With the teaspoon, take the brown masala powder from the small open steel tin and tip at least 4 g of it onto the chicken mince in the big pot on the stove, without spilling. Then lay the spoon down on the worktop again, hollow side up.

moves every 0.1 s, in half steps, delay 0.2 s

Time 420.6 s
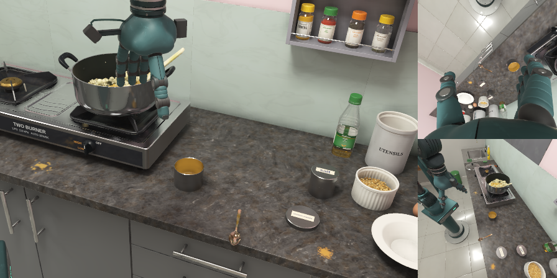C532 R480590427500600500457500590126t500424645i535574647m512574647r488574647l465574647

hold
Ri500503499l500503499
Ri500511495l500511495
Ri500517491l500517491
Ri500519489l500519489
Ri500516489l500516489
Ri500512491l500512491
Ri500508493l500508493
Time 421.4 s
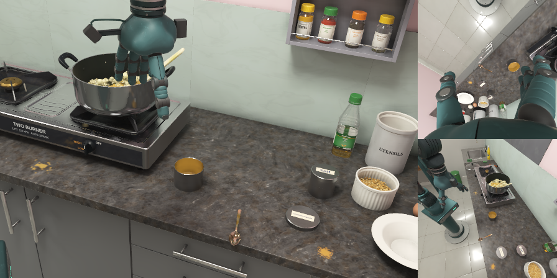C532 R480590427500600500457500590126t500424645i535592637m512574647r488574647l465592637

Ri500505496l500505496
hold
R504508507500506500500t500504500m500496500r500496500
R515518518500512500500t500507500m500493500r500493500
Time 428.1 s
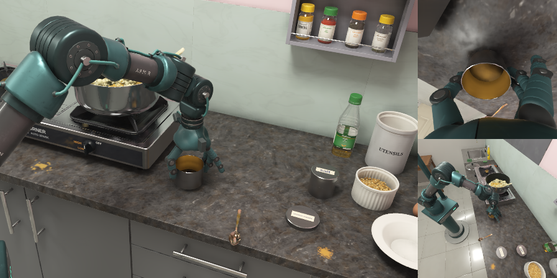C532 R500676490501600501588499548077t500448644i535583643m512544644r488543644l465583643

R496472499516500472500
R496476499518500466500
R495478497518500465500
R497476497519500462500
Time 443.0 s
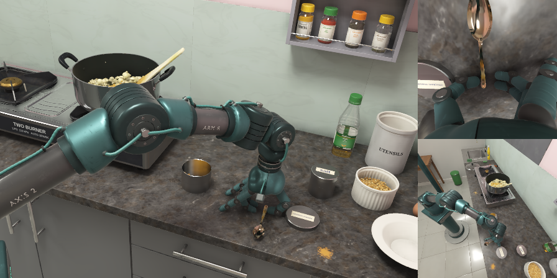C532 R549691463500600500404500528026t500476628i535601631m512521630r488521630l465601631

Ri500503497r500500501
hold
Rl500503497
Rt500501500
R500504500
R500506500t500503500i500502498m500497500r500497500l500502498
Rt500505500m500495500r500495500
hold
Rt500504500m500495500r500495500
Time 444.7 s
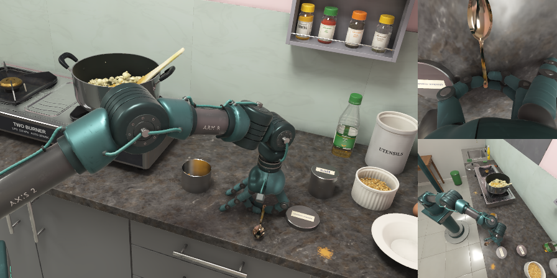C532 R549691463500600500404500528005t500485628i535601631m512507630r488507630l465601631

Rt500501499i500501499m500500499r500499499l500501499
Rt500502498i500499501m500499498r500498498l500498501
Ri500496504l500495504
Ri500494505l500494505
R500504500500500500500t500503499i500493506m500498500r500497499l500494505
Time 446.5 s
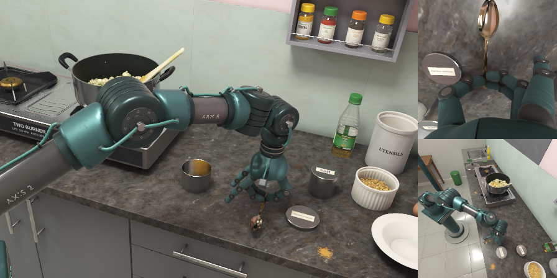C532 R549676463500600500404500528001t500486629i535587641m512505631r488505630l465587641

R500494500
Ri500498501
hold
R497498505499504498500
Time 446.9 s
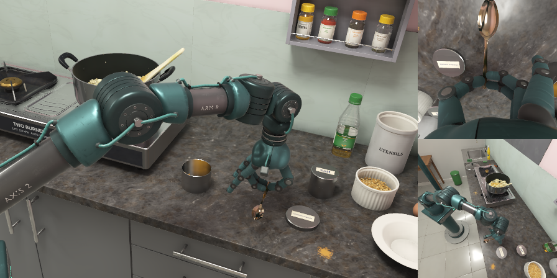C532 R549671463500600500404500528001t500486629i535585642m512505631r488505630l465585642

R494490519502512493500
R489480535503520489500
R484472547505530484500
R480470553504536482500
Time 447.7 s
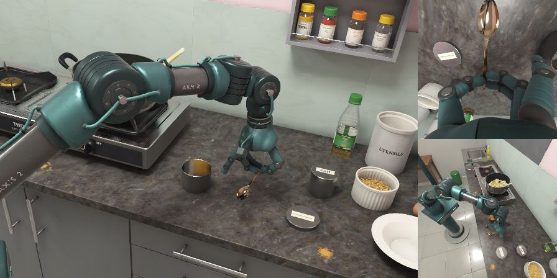C532 R544664475516599502418512555001t500486629i535584642m512505631r488505630l465585642

R473472539509536478500
R472472537509534478500
R472474535511534477500
R470474529513534477500
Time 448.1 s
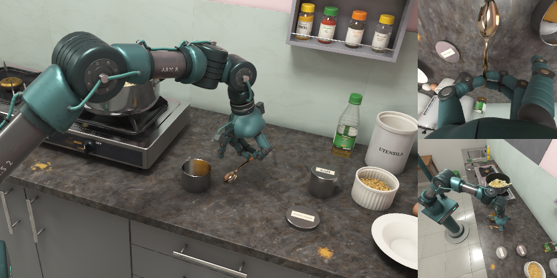C532 R540658483530595503435518574001t500486629i535584642m512505631r488505630l465585642

R468472525515534474500
R466474524515532474500
R466476520515530474500
R465480516516528473500
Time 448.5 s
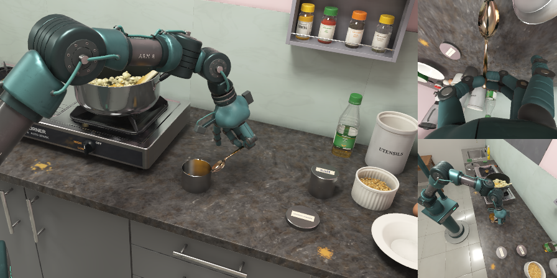C532 R534653488546589503456519588001t500486629i535584642m512505631r488505630l465585642

R464486512518528473500i500499500m500497498r500499500
R463492510518526473500
R465500509518522477500
R473504507515514480500
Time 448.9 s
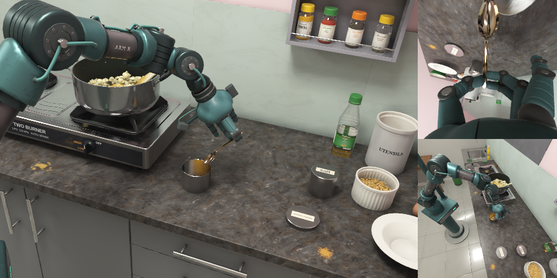C532 R528650491561579504476514596001t500486629i535583643m512505631r488505630l465585642

R484504503509508489500
hold
hold
hold
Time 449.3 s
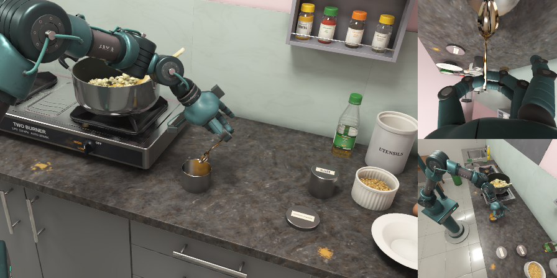C532 R524650492568573504484509598001t500486629i535583642m512505631r488505630l465585642

R497522499499502496500
R496544499497506492500
R491562499498506488500
R489562499499506485500
R487560498499502484500
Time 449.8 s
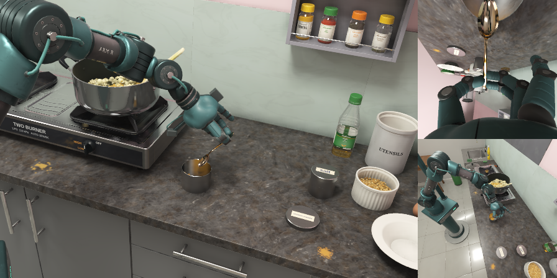C532 R524655492570571502486510599001t500486629i535583642m512505631r488505630l465585642

R489552499500500487500
R494536500500500500500
R499524498499500515500
R497520499497500528500
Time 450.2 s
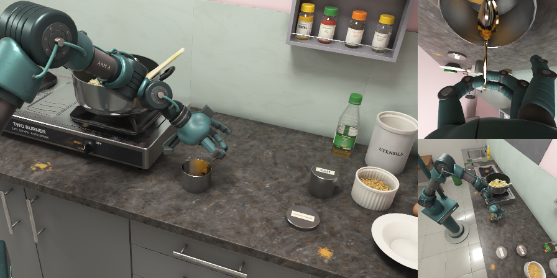C532 R522666491576565501489512599001t500486629i535583642m512505631r488505630l465585642

R493520498496500533500
R483520499496500533500
R478518497497500528500
R483514499497500530500
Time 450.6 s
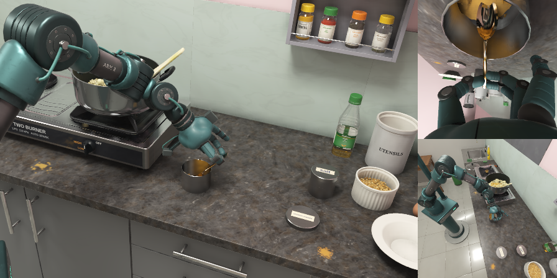C532 R521670491564577500487512598001t500486629i535583642m512505630r488505630l465585642

R497510499498500532500
R517506501497502535500
R528500501499502534500t500505497i500499501r500500501
R529498505499498528500
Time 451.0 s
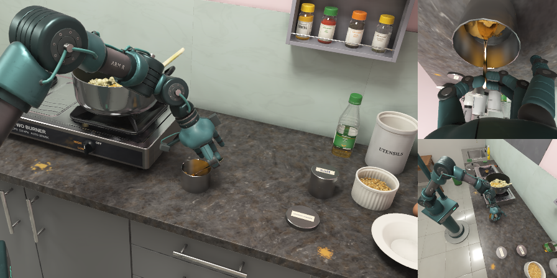C532 R518673491548588498485511598001t500486629i535583642m512505631r488505630l465585642

R519496506499490517500
R508496516499478504500
R504492520502470493500
R501490523505464484500
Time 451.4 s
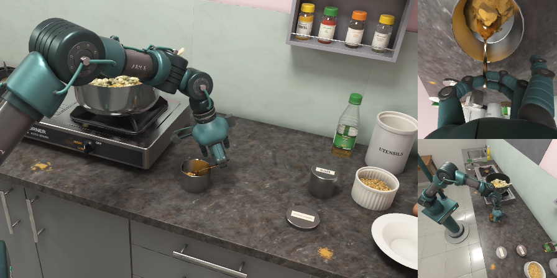C532 R522673492534594498480510597001t500486629i535582643m512505631r488505631l465585642

R499488523506462479500
R499486522507464477500
R496486518508468474500
R490492508513478468500
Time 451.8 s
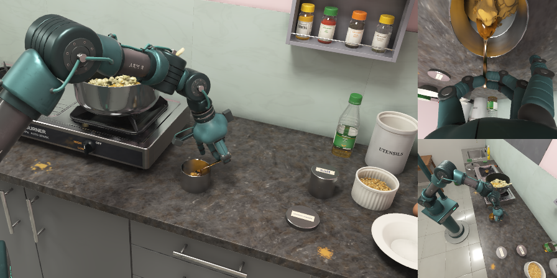C532 R523671496542590509459510591001t500486629i535582643m512505631r488505631l465585642

R483498499516488467500
R482502491516496472500
R481502487511500482500
R484508484503500497500
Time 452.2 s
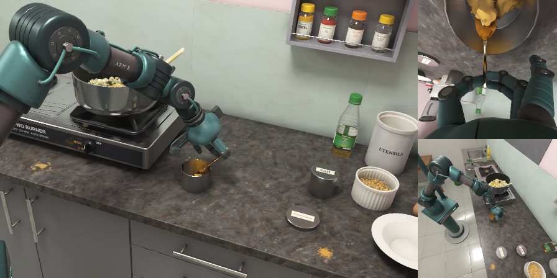C532 R521669498557579522450512586001t500486629i535582643m512505630r488505631l465585642

R485514482496500512500
R489516478490500520500
R490512482487500523500
R502508493485500526500
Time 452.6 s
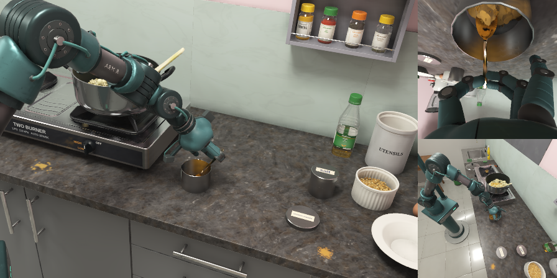C532 R518671495557579523450511586001t500486629i535582643m512505630r488505631l465585642

R516506503485502530500
R527506504484508533500
R528504497485516532500
R524504490487524532500
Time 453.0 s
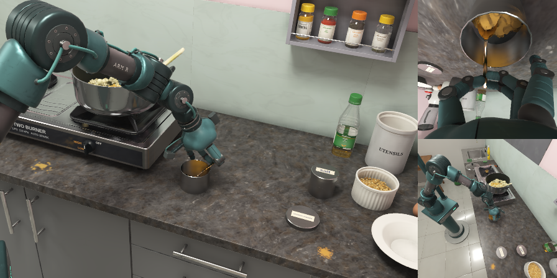C532 R518673493543589514449511585001t500486629i535582643m512505631r488505631l465585642

R524502484489528531500
R522504478489530531500
R520502477491528528500
R516490484493522523500
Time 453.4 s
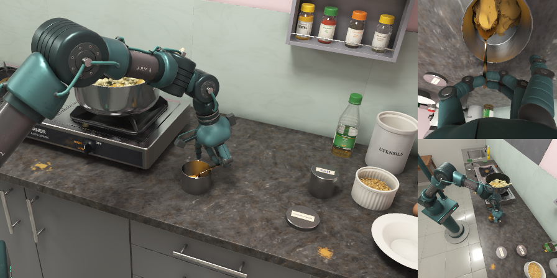C532 R523673491524597502460509591001t500486629i535582643m512505631r488505631l465585642

R514474497495516516500
R513458508499508509500
R512454511501502504500
R508466506
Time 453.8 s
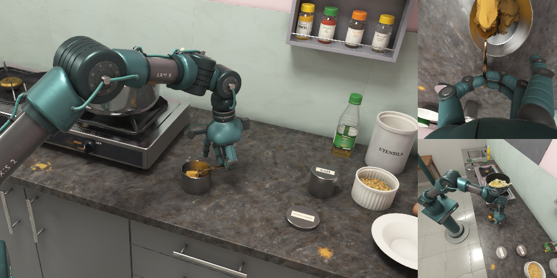C532 R526671489510599495472508596001t500486629i535582643m512505631r488505631l465585642

R505484503
hold
R500500500
hold
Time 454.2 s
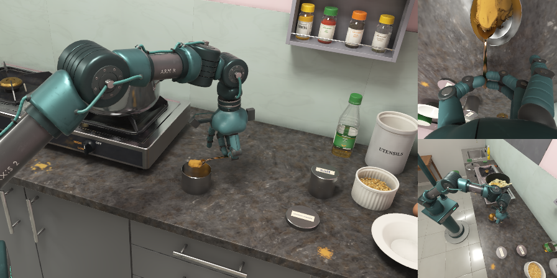C532 R527665490509599496472507596001t500486629i535582643m512505631r488505631l465585642

hold
R501486491501510502500
R501470483504520505500
R498448475508532506500
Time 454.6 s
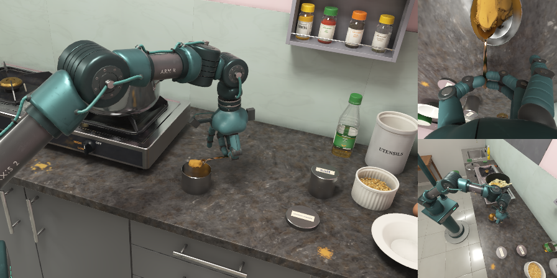C532 R527665490509599496472507596001t500486629i535582643m512505631r488505631l465585642

R488436477509536508500
R476422478509540508500
R466414482506540506500
R461408484508540504500
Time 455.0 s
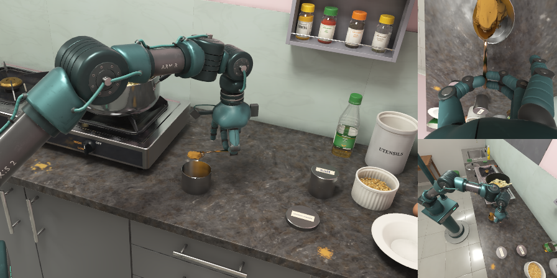C532 R526656486505600498492502600001t500486629i535582643m512505631r488505631l465585642

R460406486506538500500t500505496m500498499r500499499
R452410495506532498500
R441414511505524496500
R427422528506514498500
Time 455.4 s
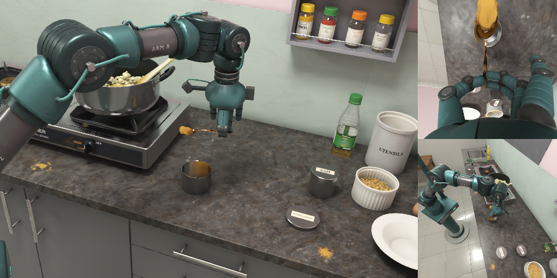C532 R519639483504600502517497598001t500486629i535582643m512505631r488505631l465585642

R416428539506506498500
R407436544506502498500
R401442546503498497500
R398446547504496499500
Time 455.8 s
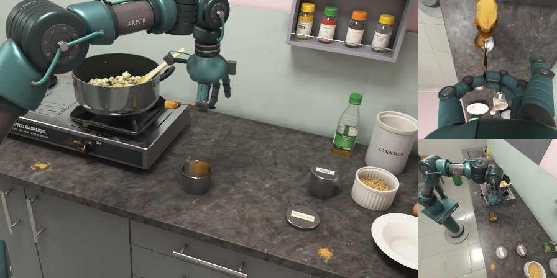C532 R505624488506600505526493596001t500486629i535582643m512506631r488506630l465585642

R396450547504494499500
R397454545504494499500
R395462546504494499500
R400470548503494501500
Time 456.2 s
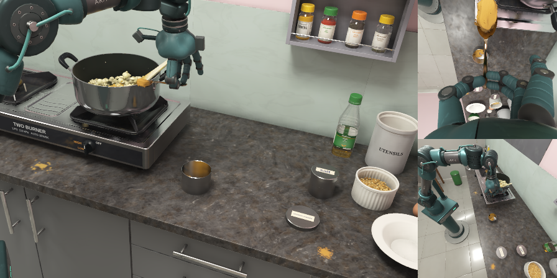C532 R483613497508599508523490597001t500486629i535582643m512506631r488506630l465585642

R410480551503494501500
R431490571504496501500
R453494592508498499500
R474498612511498496500
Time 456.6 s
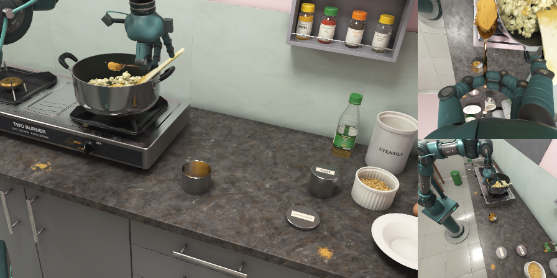C532 R467609506508599510519489597001t500486629i535582643m512506631r488506630l465585642

R482498618515498495500
R487500614515498495500
R489500601515498495500
R489500575513496496500
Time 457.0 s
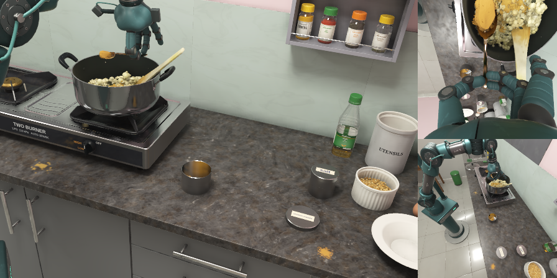C532 R461608526510598517518481597001t500486629i535582643m512506631r488506630l465585642

R490496546513492494500
R493492523515486489500
R493486517522480482500
R497484509527478479500
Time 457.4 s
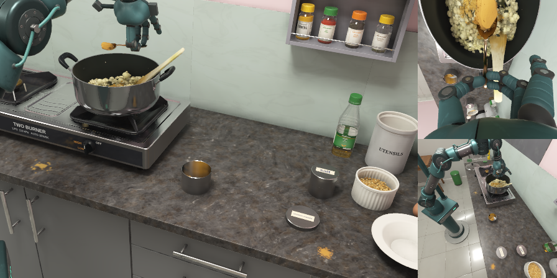C532 R459608539512596525514473595001t500486629i535582643m512506631r488506630l465585642

R498486507528478476500
R499488504527478474500
R497490503527478474500
R497498503527482474500
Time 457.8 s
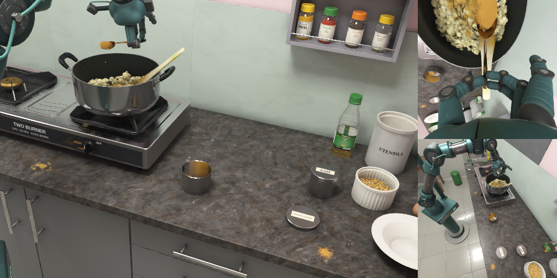C532 R459605542520588543496457590001t500486629i535582643m512506631r488506630l465585642

R497504503529482473500
R495508504528484472500
R495510504530486471500
R492510503530488471500
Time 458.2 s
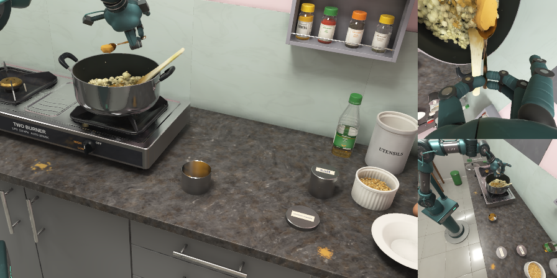C532 R459605543528574561477444579001t500486629i535582643m512506631r488506630l465585642

R493506498531490473500
R490502495531492473500
R489500491534492474500
R485500486534494474500
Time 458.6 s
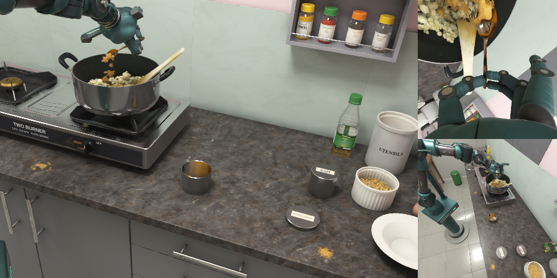C532 R457606543535555576460435565001t500486629i535582643m512506631r488506630l465585642

R485498480534494474500
R482498478530496475500
R486496477525496481500
R489496487515498489500
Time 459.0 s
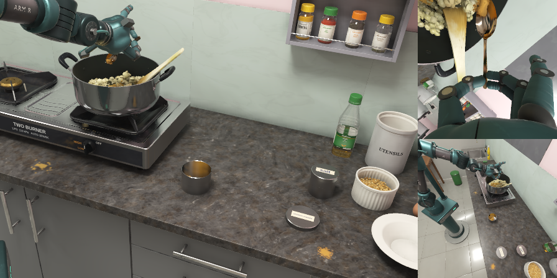C532 R454605540539529588445431547001t500486629i535582643m512506631r488506630l465585642

hold
hold
hold
hold
